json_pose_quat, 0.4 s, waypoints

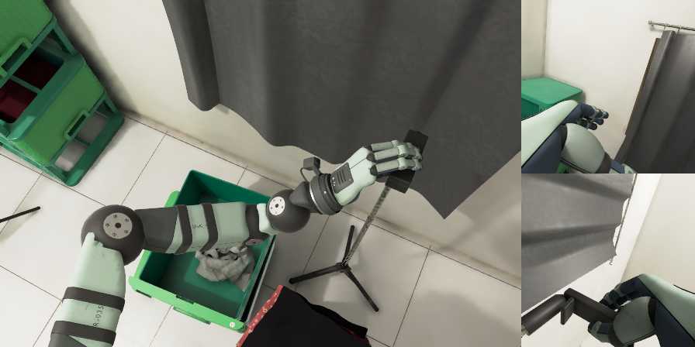R 305 -768 1172, -19 -98 -9, 13 -12 98, 19, tips 13 23 105, 18 53 105, 3 56 105, -10 54 102. L 479 95 1377, -7 -89 -45, -99 10 -6, 81, tips 13 10 103, 18 -89 104, 3 -89 105, -11 -90 102. Camera 102 -513 1804, 38 -6 -92, -32 -95 -6
{"right": {"position": [0.305, -0.768, 1.172], "rotation": [0.664, 0.739, -0.014, -0.117], "gripper": 0.019, "thumb": [0.013, 0.023, 0.105], "index": [0.018, 0.053, 0.105], "middle": [0.003, 0.056, 0.105], "ring": [-0.010, 0.054, 0.102]}, "left": {"position": [0.479, 0.095, 1.377], "rotation": [0.372, 0.556, -0.643, 0.372], "gripper": 0.081, "thumb": [0.013, 0.010, 0.103], "index": [0.018, -0.089, 0.104], "middle": [0.003, -0.089, 0.105], "ring": [-0.011, -0.090, 0.102]}}

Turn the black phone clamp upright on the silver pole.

{"right": {"rotation": [0.662, 0.740, -0.014, -0.116], "gripper": 0.000, "thumb": [0.016, 0.052, 0.093], "index": [0.017, 0.035, 0.098], "middle": [0.004, 0.047, 0.102], "ring": [-0.011, 0.046, 0.101]}}
